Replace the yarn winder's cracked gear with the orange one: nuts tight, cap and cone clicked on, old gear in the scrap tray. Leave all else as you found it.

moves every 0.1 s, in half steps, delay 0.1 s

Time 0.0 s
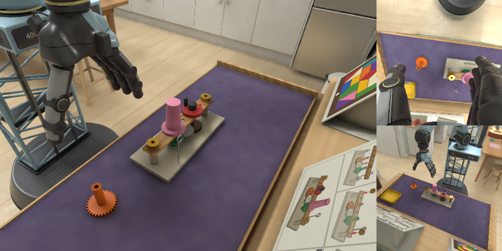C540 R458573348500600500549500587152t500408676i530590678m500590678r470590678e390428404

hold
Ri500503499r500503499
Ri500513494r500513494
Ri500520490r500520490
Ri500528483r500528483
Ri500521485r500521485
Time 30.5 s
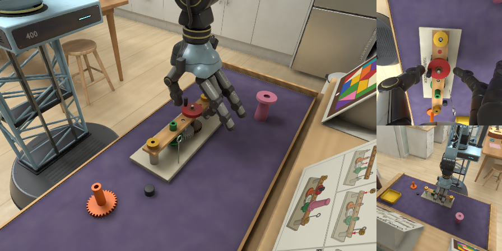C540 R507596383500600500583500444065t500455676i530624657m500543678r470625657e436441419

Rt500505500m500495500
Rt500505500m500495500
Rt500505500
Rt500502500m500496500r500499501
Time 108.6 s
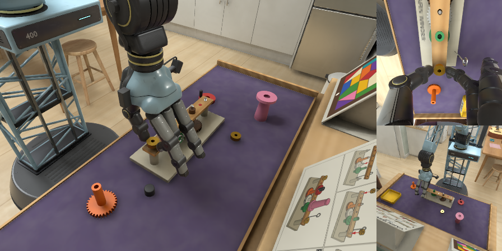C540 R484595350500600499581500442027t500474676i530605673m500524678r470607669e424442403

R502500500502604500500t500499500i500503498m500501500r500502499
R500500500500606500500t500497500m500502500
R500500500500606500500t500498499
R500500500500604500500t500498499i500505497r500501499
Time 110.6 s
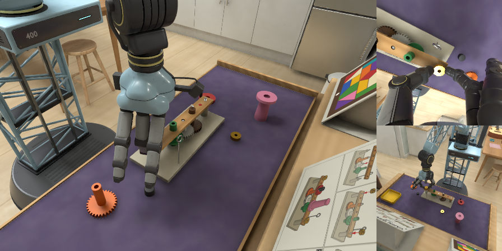C540 R484595350500600500490500400023t500476675i530610669m500522678r470611668e435443414

R500498500500396500500i500494504
R500498500500396500500t500507498i500496502m500489496r500497502
R500498500500396500500t500502499i500501499m500497499r500501499
R500498500500404500500t500499500i500504497m500501500r500503498
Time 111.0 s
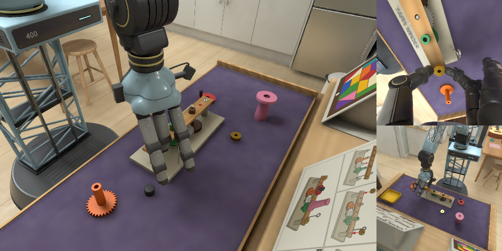C540 R484595350500600500568500427024t500475675i530604672m500522678r470604672e426442404

R500498500500470500500
R500500500502550500500i500502499m500501500
R500500502502596500500t500499500
R502500502500606500500t500498500m500502500
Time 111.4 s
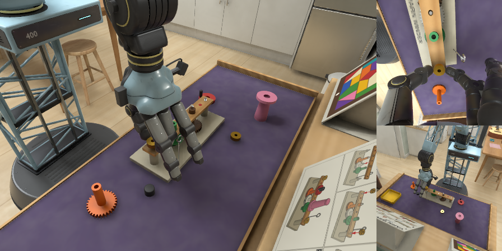C540 R484595350500600500557500418027t500474675i530609669m500524678r470607670e427442406

R500500500500606500500
R500500500500606500500
R500500498500604500500i500508495m500501500r500509494
R500500500500604500500t500499500i500512491m500501500r500513491
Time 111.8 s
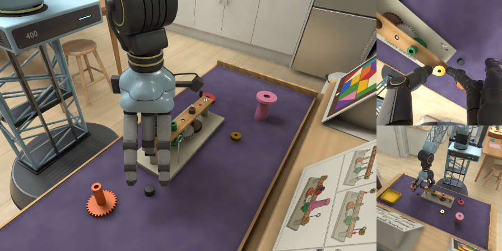C540 R484595350500600500484500401030t500472675i530610669m500526678r470609669e434442413

R500500502500604500500i500512491r500513490
R500500502500604500500i500509493r500509493
R500500500500604500500i500506495m500499500r500506494
R500500500500604500500t500504500m500495500
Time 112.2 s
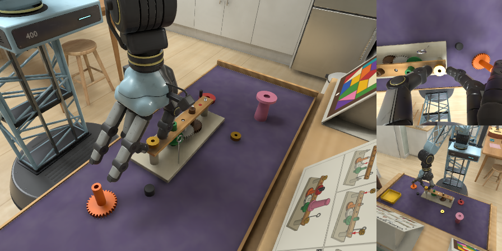C540 R484595350500600500427500432032t500471675i530623659m500526678r470622660e439444418

R500500500500602500500
R500500500500574500500
R500500500500534500500t500499500m500497499r500501500
Rt500503499i500498502m500491497r500498502
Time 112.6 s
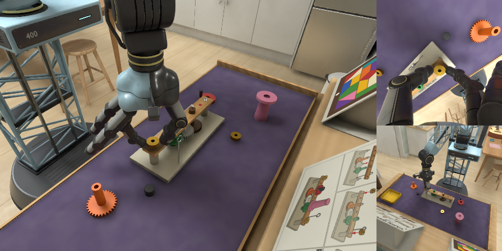C540 R484595350500600500401500487026t500474675i530624657m500524678r470625656e446446425

Rt500508497i500494505m500485494r500493506
Rt500510497i500490508m500483494r500491508
Rt500510497m500483494r500492507
R502500502500488500500i500492506r500494504
